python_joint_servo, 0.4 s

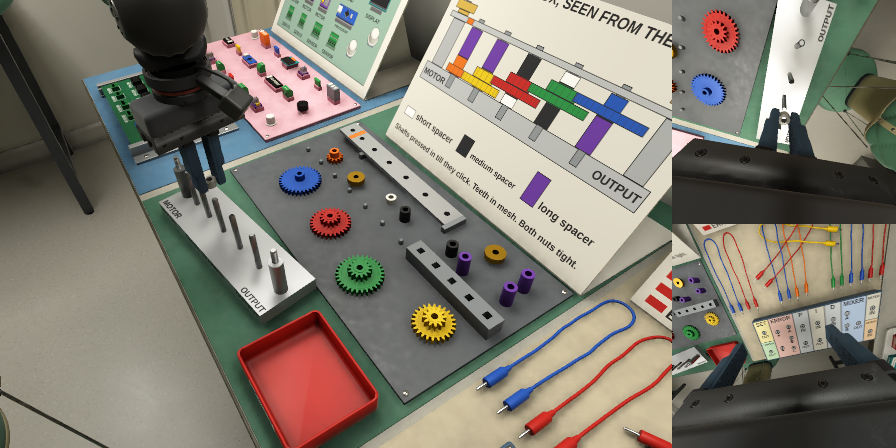R joints 135 67 -109 103 -68 108 -144, 659 -479 282, 0 0 -100, 0 -100 0, 110. L joints 116 40 -96 132 112 -85 10, 509 62 112, 0 0 -100, -99 -17 0, 15. Torso joints 483. Camera 421 -437 485, 34 63 -70, 86 -51 -4
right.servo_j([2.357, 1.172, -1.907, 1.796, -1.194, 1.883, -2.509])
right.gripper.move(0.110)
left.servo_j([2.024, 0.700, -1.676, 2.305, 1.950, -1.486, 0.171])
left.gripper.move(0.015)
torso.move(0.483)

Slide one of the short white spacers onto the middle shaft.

left.servo_j([1.997, 0.700, -1.693, 2.319, 1.912, -1.470, 0.182])
left.gripper.move(0.000)
